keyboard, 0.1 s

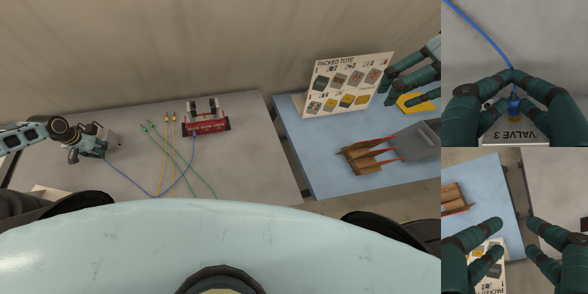R 383 239 240, 0 100 0, -100 0 7, 24, tips 19 -20 131, 19 20 131, -19 20 131, -19 -20 131. L -534 608 264, 0 100 2, -99 0 -14, 0, tips 19 2 131, 19 -7 133, -19 -13 130, -19 12 130. Base. Camera 1509, 0 90 43, 100 0 0

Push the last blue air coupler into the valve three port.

R> s1 L> w2
